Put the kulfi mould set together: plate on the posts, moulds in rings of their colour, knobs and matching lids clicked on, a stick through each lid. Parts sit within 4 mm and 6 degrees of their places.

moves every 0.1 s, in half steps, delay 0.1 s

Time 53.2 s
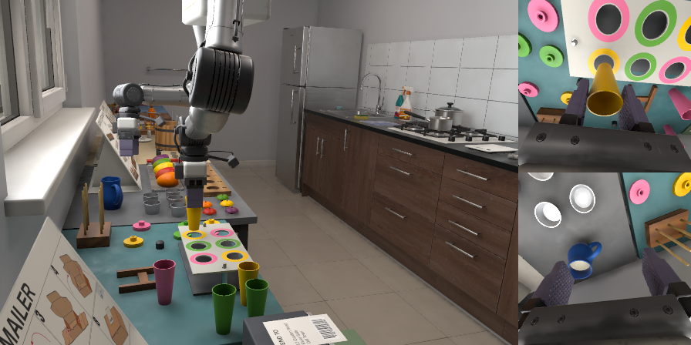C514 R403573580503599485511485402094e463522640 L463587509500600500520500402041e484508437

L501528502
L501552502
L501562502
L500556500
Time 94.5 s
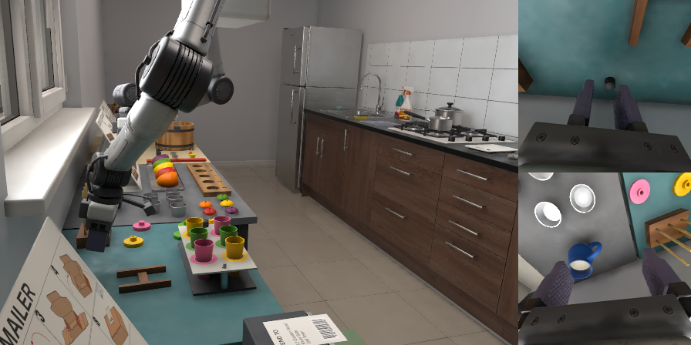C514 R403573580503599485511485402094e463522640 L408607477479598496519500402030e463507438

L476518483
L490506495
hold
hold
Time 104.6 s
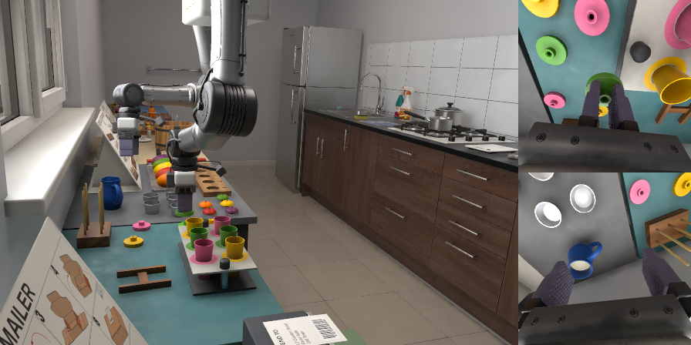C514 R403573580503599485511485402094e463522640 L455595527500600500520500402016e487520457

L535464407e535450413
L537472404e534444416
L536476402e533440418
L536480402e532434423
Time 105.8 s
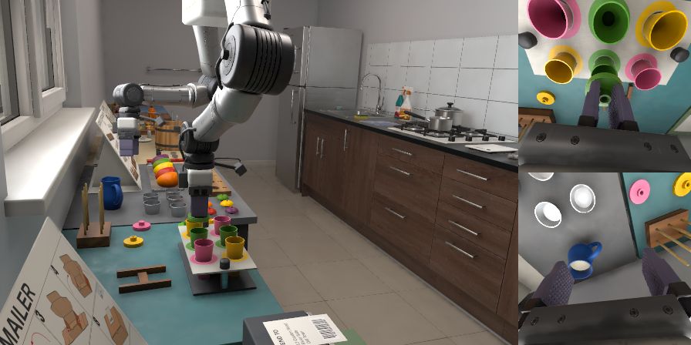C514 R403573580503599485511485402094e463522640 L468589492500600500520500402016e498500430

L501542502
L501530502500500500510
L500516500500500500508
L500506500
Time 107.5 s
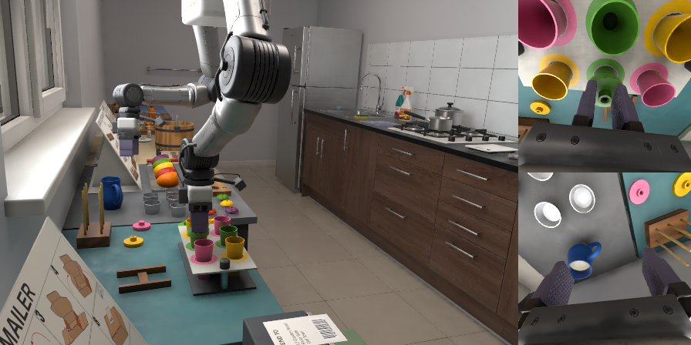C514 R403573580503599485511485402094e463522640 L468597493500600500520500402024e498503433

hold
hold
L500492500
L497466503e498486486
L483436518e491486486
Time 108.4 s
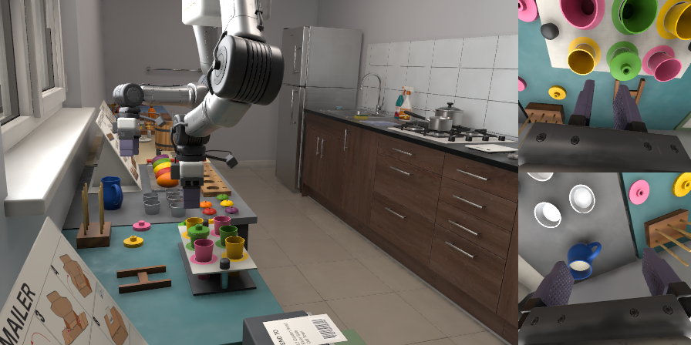C514 R403573580503599485511485402094e463522640 L459585503500600500520500402030e492507436

L428528584e445560576
L431536581e445554578
L431538581e444548581
L433538580e445542585
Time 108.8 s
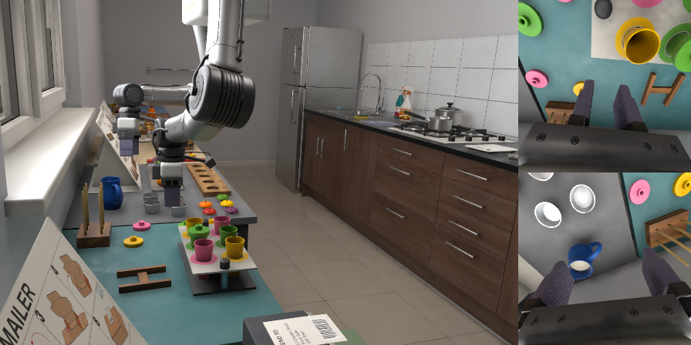C514 R403573580503599485511485402094e463522640 L444592520500600500520500402030e480518452

L433536580e445534585
L433536580e444528587
L431536581e443522592
L431540581e444518595
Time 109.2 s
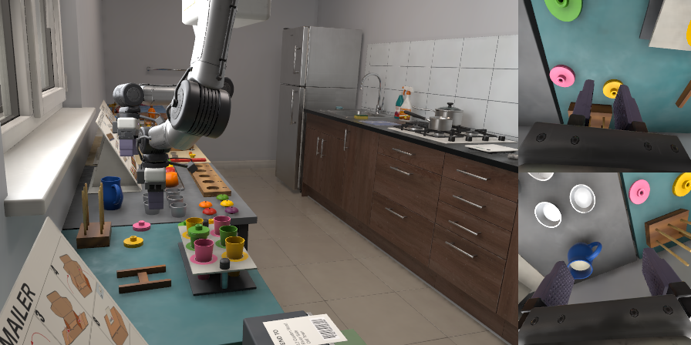C514 R403573580503599485511485402094e463522640 L430600537500600500520500402030e468524471

L436542575e446510595
L448540561e457504581
L465534541e470500562
L483522520e483500533
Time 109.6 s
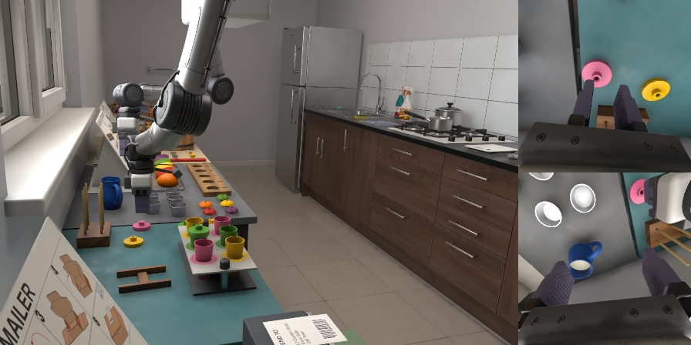C514 R403573580503599485511485402094e463522640 L419608550501600500520500402030e459526488

hold
hold
hold
L501522502
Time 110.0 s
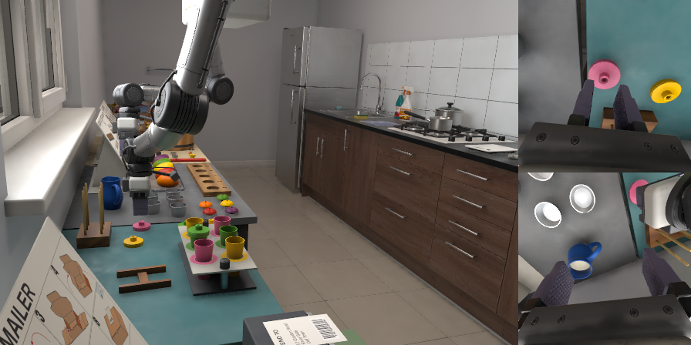C514 R403573580503599485511485402094e463522640 L418609550500600500520500402030e458526489

L503544501500498500492
L503548501
L502538499
L499522498
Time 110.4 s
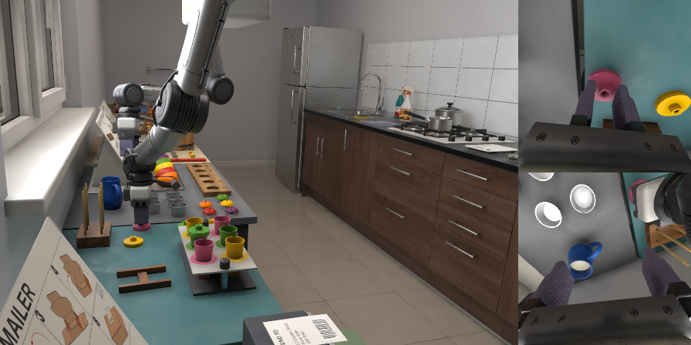C514 R403573580503599485511485402094e463522640 L419618551500600500521500402022e458526495

hold
L500500500
L500500500500500500487
hold
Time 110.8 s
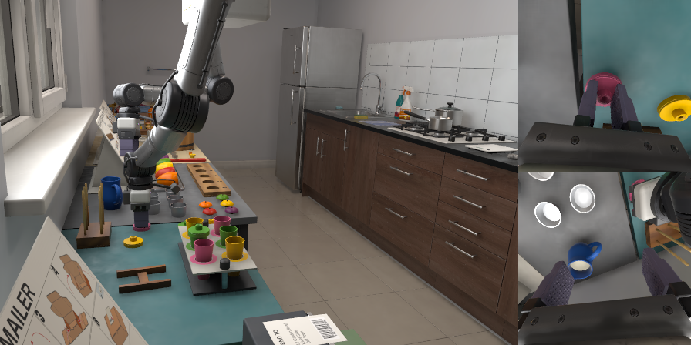C514 R403573580503599485511485402094e463522640 L419618551500600500521500402016e458526496

hold
hold
L500496500
L503478495
L508456487
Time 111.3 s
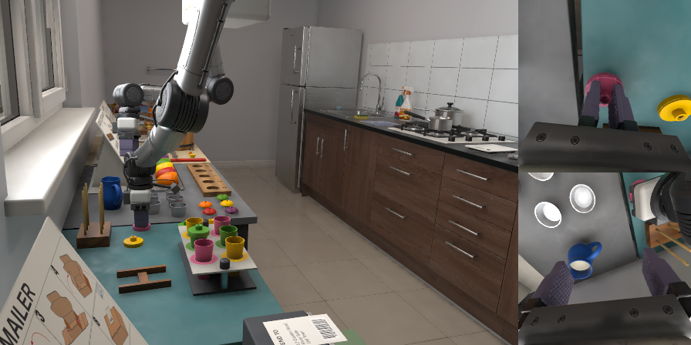C514 R403573580503599485511485402094e463522640 L419618551500600500521500402015e458526494

L526440462
L542436440e538496402
L557444423e546490393
L561456415e551484396
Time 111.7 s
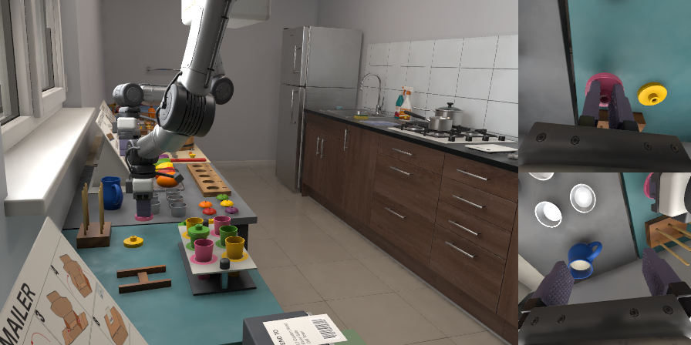C514 R403573580503599485511485402094e463522640 L425606542500600500521500402015e466525476

L563466415e555480403
L562470413e554472407
L564470410e555466409
L566472410e555460411
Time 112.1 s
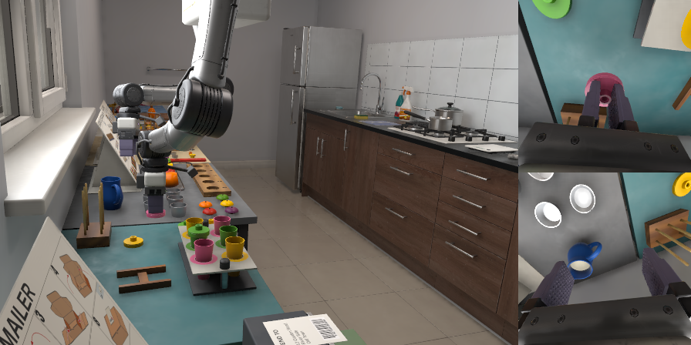C514 R403573580503599485511485402094e463522640 L438598525500600500521500402015e477520457

L564472410e554456413
L564472410e554448418
L562470411e552442420
L564470410e551436423
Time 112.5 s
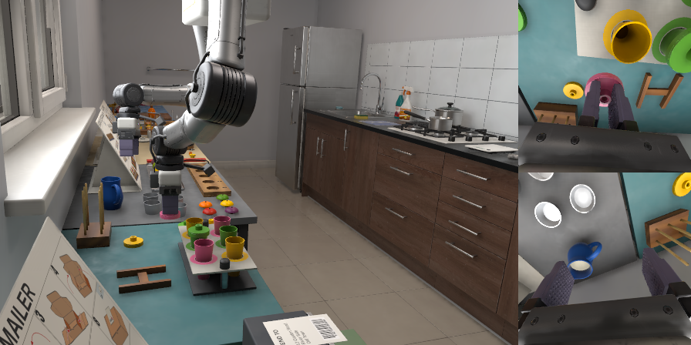C514 R403573580503599485511485402094e463522640 L451592506500600500521500402015e488510439

L562472413e548432428
L562474413e546428433
L562478413e543424438
L562486413
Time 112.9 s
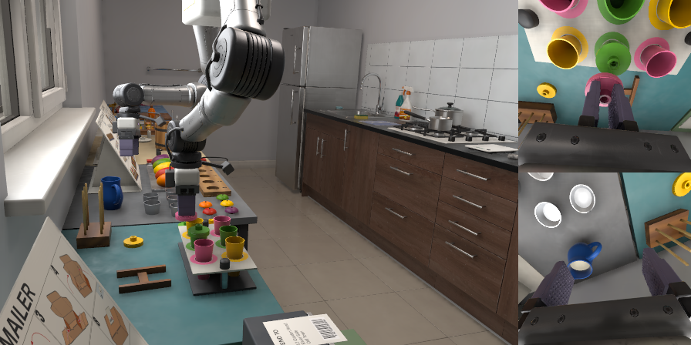C514 R403573580503599485511485402094e463522640 L464586488500600500521500402015e498495425

L549504430
L533518454
L516518478
hold
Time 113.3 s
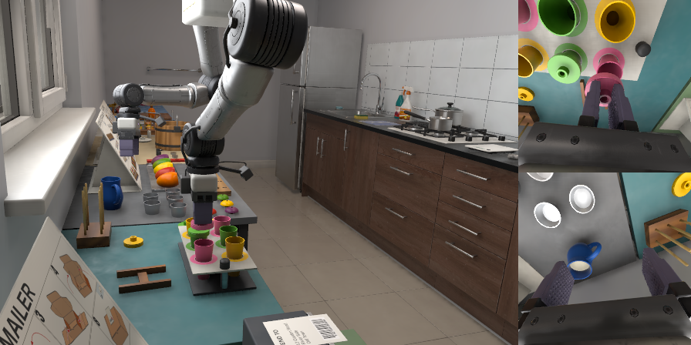C514 R403573580503599485511485402094e463522640 L473587476500600500521500402015e502488421

hold
hold
hold
hold
L498518501
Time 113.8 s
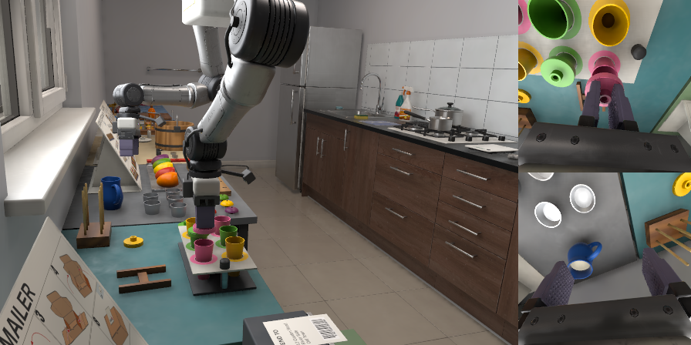C514 R403573580503599485511485402094e463522640 L473588475500600500521500402015e502488421

L498538501
L500542500
L500532500500502500510
L499516498500500500509
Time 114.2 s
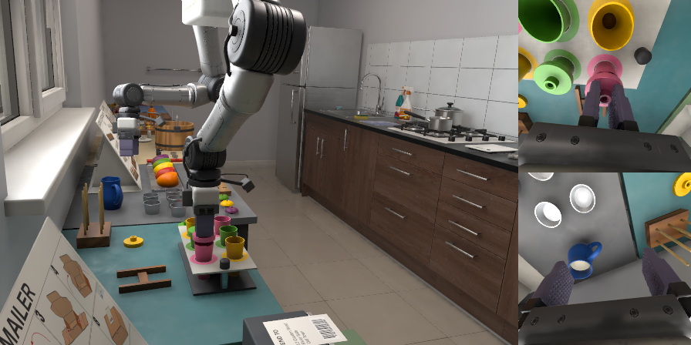C514 R403573580503599485511485402094e463522640 L473594475500600500521500402015e502492424

L500506500
hold
hold
hold
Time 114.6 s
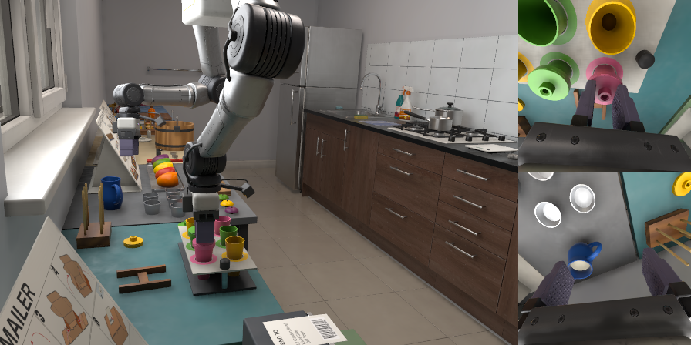C514 R403573580503599485511485402094e463522640 L473596475500600500521500402025e502492424

hold
L500504500
L500510500
L500514500
L500514500
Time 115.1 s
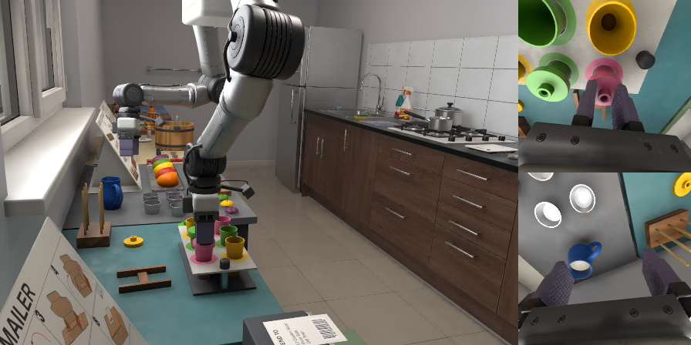C514 R403573580503599485511485402094e463522640 L473597475500600500521500402024e501493425

L500516500
L501518502
hold
hold
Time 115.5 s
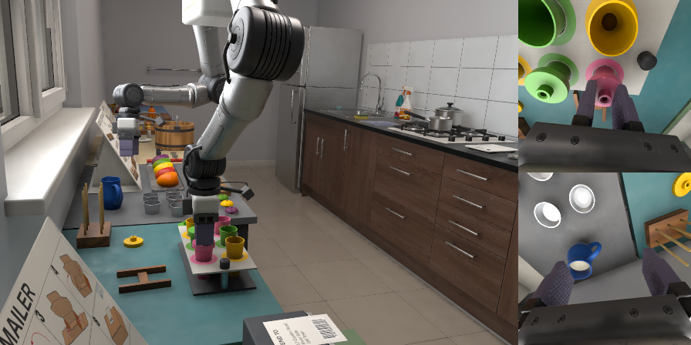C514 R403573580503599485511485402094e463522640 L473597475500600500521500402024e501493425

hold
L500494500
L497470503
L484440516e496476480
L469426527500500500506e488480483
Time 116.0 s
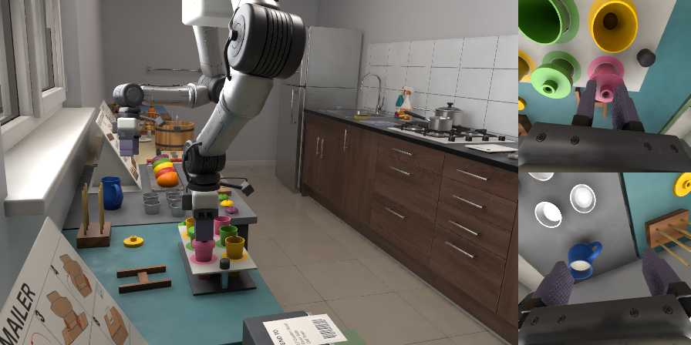C514 R403573580503599485511485402094e463522640 L472591476500600500521500402024e501491423

L448448546e476512504
L433482561e462544527
L424514571
L423528569
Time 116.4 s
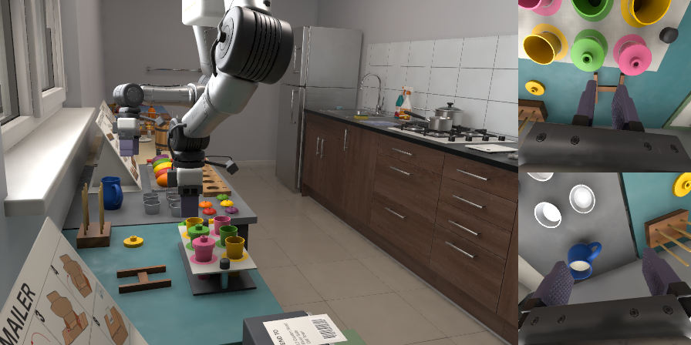C514 R403573580503599485511485402094e463522640 L459586487500600500521500402030e494497427

L426536566
L428536565
L426538566
L426538566e439548566
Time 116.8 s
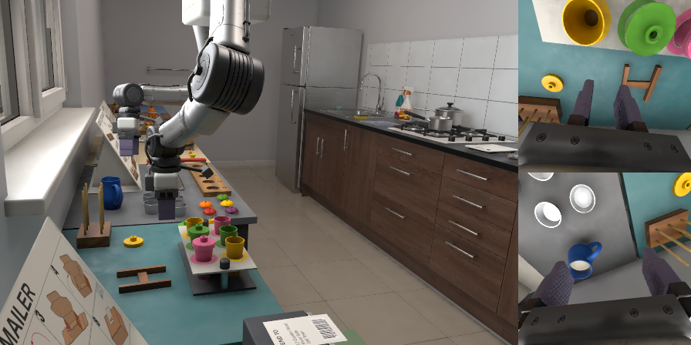C514 R403573580503599485511485402094e463522640 L444594501501600500521500402030e484510440

L426538566e437542566
L428538563
L428540563
L433542561
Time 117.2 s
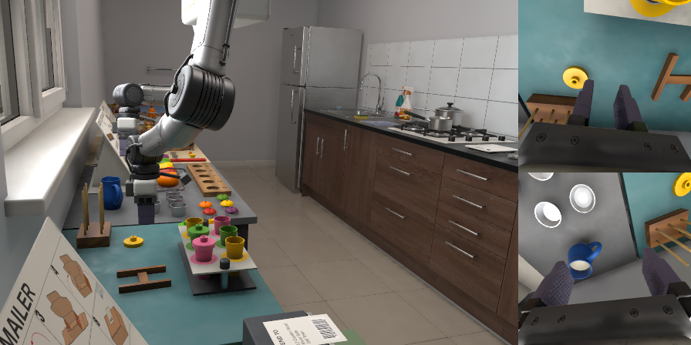C514 R403573580503599485511485402094e463522640 L429602514501600500521500402030e471519454

L444540549
L462534533
L481520514
L493508504
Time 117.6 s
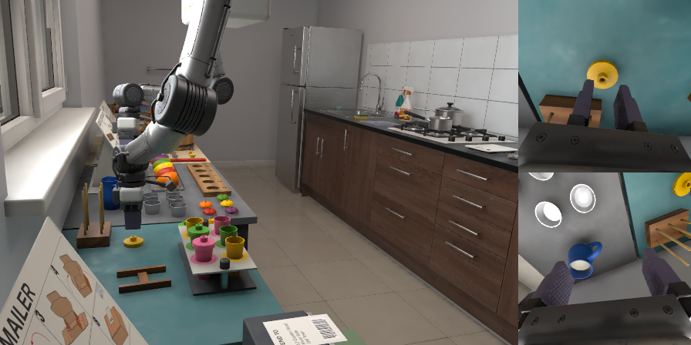C514 R403573580503599485511485402094e463522640 L420609521501600500521500402030e464522465

hold
hold
L503522501
L504542501501502502492
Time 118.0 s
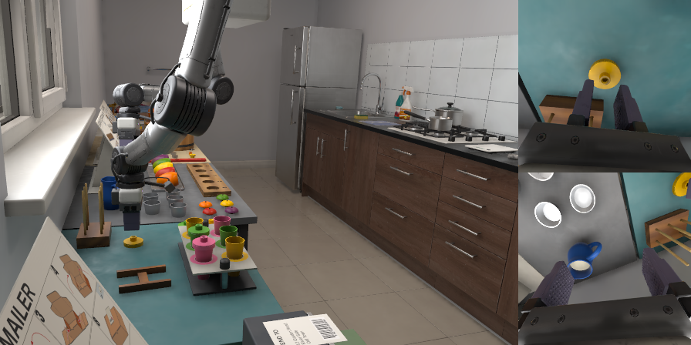C514 R403573580503599485511485402094e463522640 L420610521500600500521500402030e464522466

L503548501
L500538500500500500500
L500522500
Le492500502
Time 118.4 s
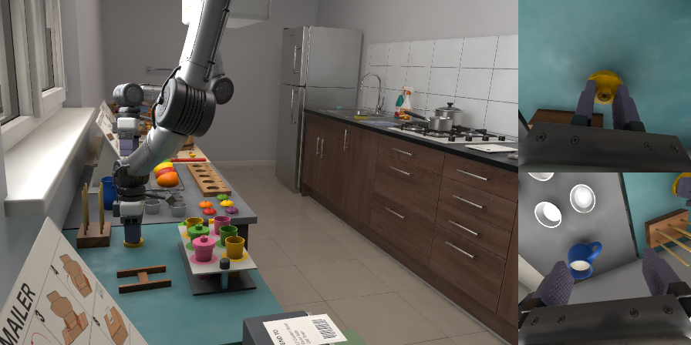C514 R403573580503599485511485402094e463522640 L421618521500600500520500402022e463524471

hold
L499500498500500500486
hold
hold
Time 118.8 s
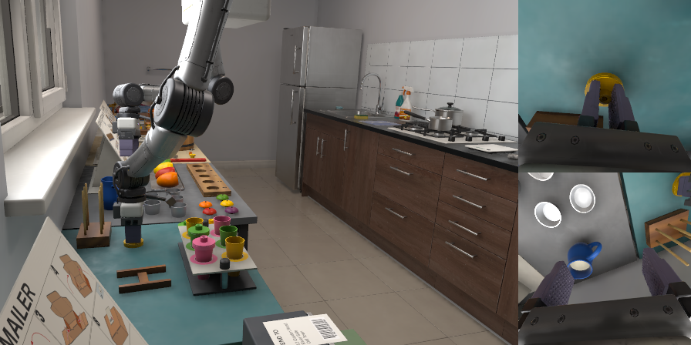C514 R403573580503599485511485402094e463522640 L421618521500600500520500402015e463523471

hold
L500496500
L506478498
L517456495
L542442487
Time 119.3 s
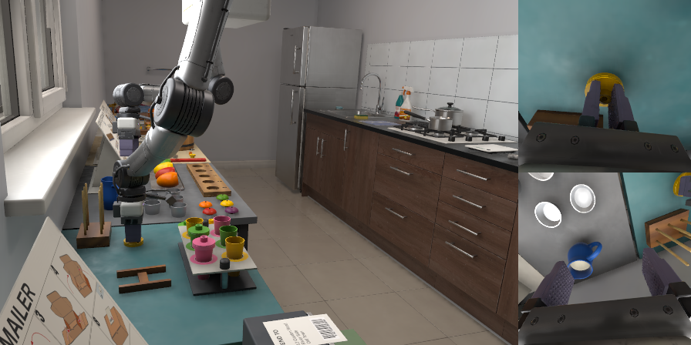C514 R403573580503599485511485402094e463522640 L421615521500600500520500402015e464523467

L565436481
L583436478
L586440474e560476437
L588444474e559474441
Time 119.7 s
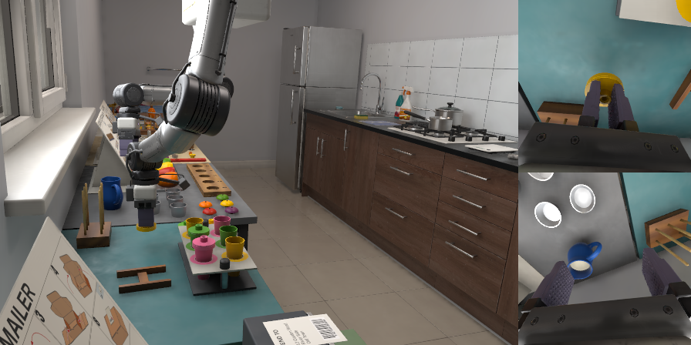C514 R403573580503599485511485402094e463522640 L435602518500600500520500402015e476519454

L590446473e560472445
L593448475e561470449
L591452475e559466454
L577468478e550472465
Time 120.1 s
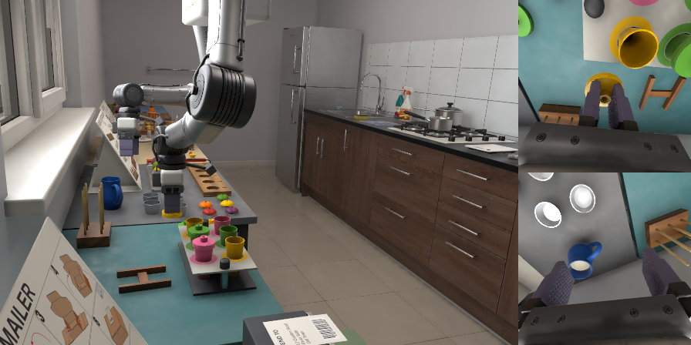C514 R403573580503599485511485402094e463522640 L453591512500600500520500402015e488513444

L558484484e536478476
L533494492
hold
hold
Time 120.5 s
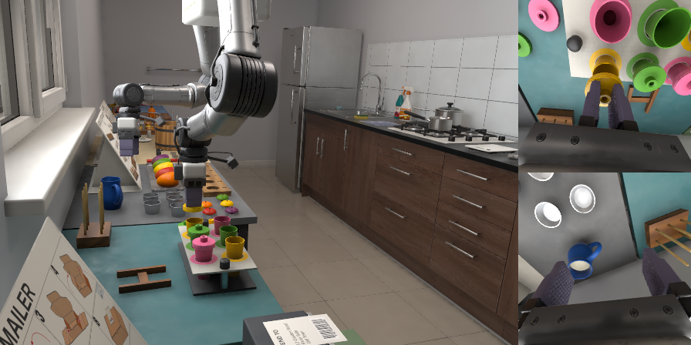C514 R403573580503599485511485402094e463522640 L463588509500600500520500402015e493510440

hold
L500520500
L502538499
L503542501
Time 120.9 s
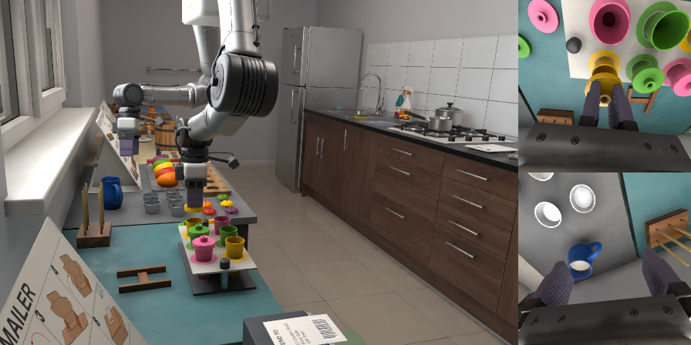C514 R403573580503599485511485402094e463522640 L463590509500600500520500402015e493511442

L500530500500500500510
L499516498500500500509
hold
hold
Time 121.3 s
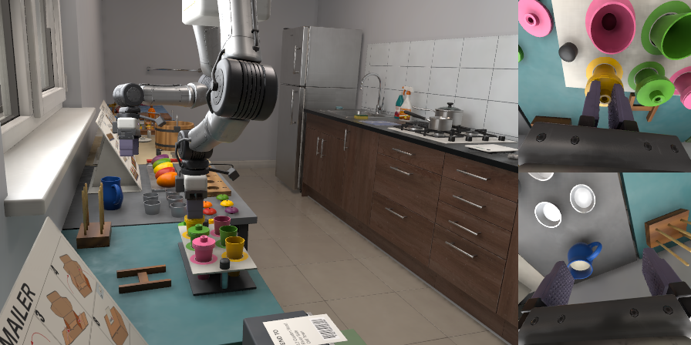C514 R403573580503599485511485402094e463522640 L463596509500600500520500402015e493512443

hold
L500500500
L500502500
L500506500
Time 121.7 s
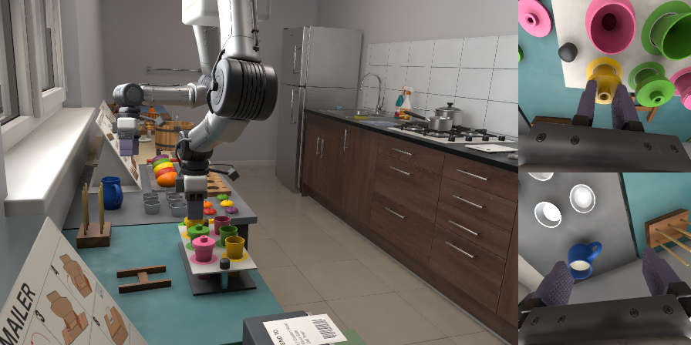C514 R403573580503599485511485402094e463522640 L463596509500600500520500402024e493512443

L500512500
L500512500
L500512500
L500516500
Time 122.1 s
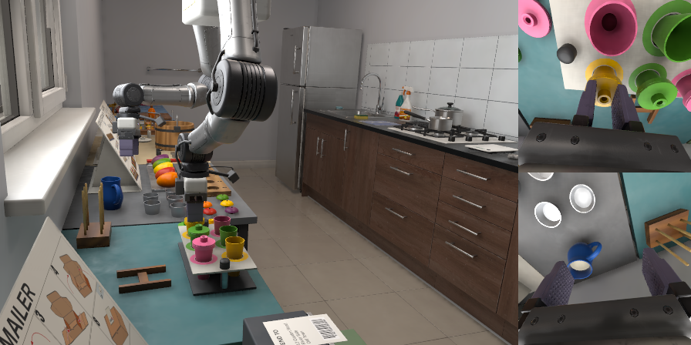C514 R403573580503599485511485402094e463522640 L463597509500600500520500402024e493512444

L500518500
hold
hold
L500494500
L499470504
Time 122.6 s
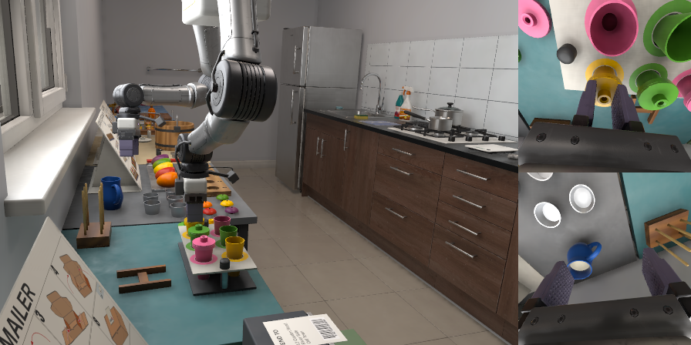C514 R403573580503599485511485402094e463522640 L463597509500600500520500402024e493512444

L497442522e496496493
L490432541500500500506
L480462569
L476502588
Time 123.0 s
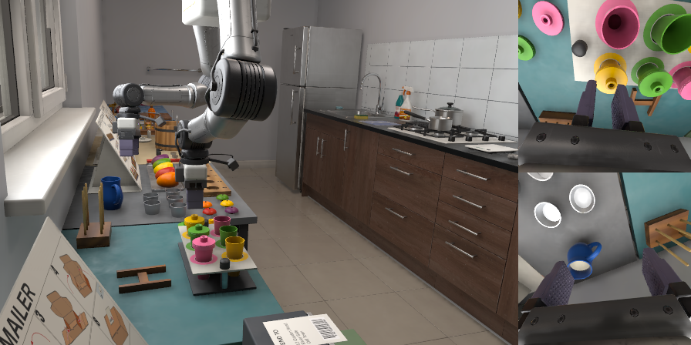C514 R403573580503599485511485402094e463522640 L462587515500600500520500402024e492514446

L475532594
L476544590e469544588
L477550585e467538588
L475552586e470532589
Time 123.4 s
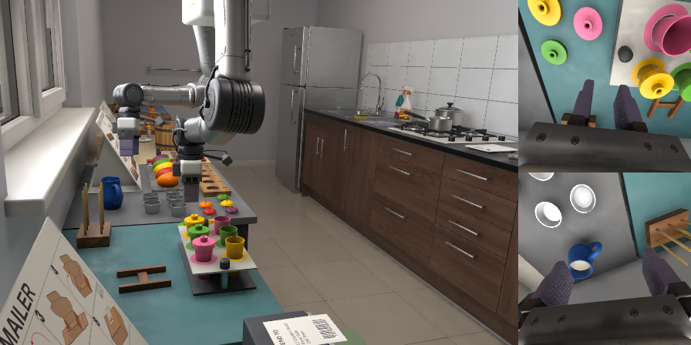C514 R403573580503599485511485402094e463522640 L457593534500600500520500402030e486523464

L477554585e472528591
L479554580e472522591
L483550564501500502500e478514574
L487542544
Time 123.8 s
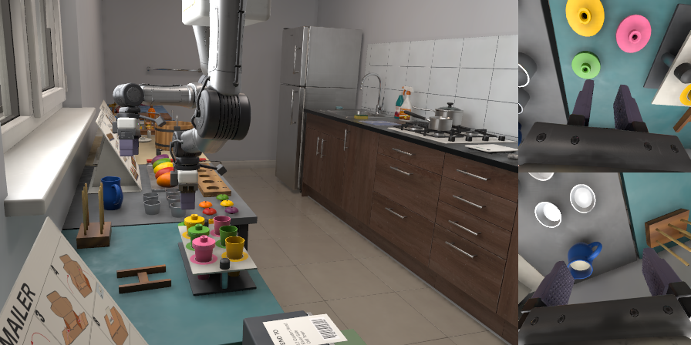C514 R403573580503599485511485402094e463522640 L452605551500600500520500402030e480528482

L494524521
hold
hold
hold
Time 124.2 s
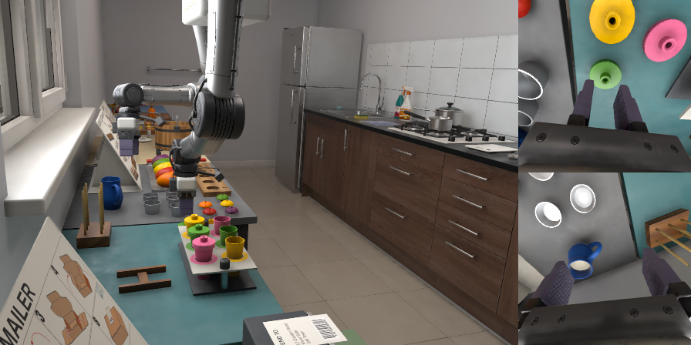C514 R403573580503599485511485402094e463522640 L451609555500600500520500402030e479528486

L502524499
L502544499500500500492
L503548501
L501536502
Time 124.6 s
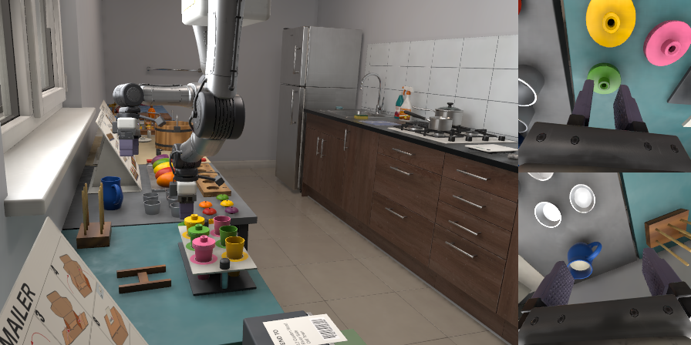C514 R403573580503599485511485402094e463522640 L451615555500600500520500402030e479529489

L500522500
hold
hold
L500500500500500500486
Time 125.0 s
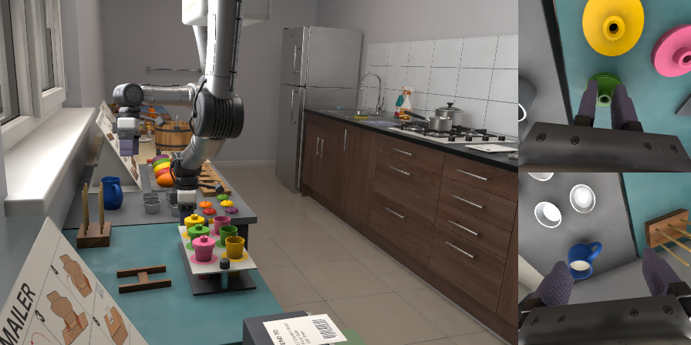C514 R403573580503599485511485402094e463522640 L451618555500600500520500402022e478529491

hold
hold
hold
L499496498
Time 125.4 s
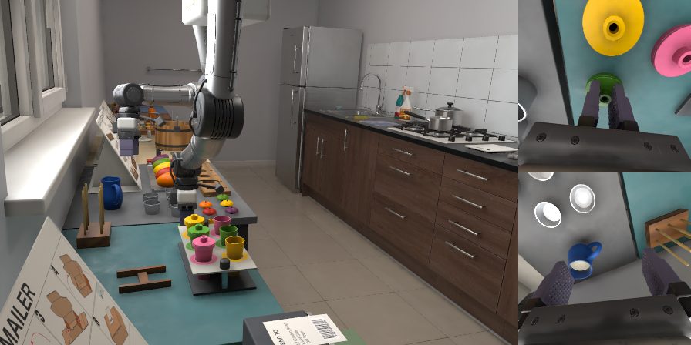C514 R403573580503599485511485402094e463522640 L451618555500600500520500402015e478529491

L503478495
L506456487e507496462
L521438466
L532430443
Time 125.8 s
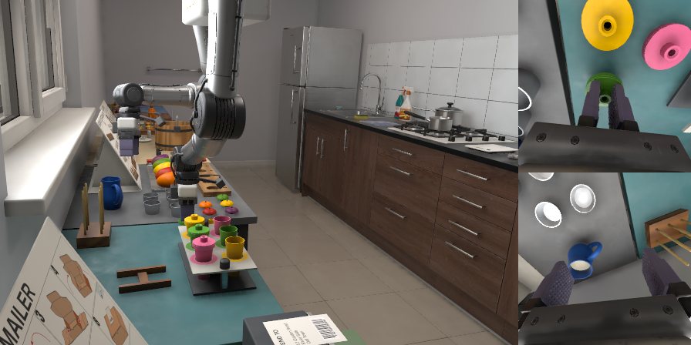C514 R403573581503599485511485402094e463522640 L453610552499600500520500402015e480528483

L545438425
L551448417
L552456414e539468406
L552458412
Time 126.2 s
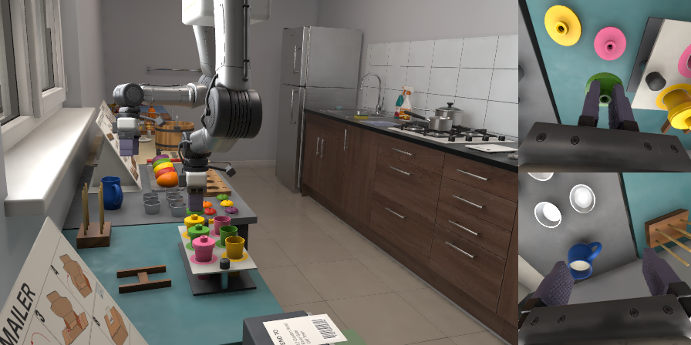C514 R403573580503599485511485402094e463522640 L462599536500600500520500402015e490523464

L551462410
L554462411
L555462411e540444414
L553464410e534438416
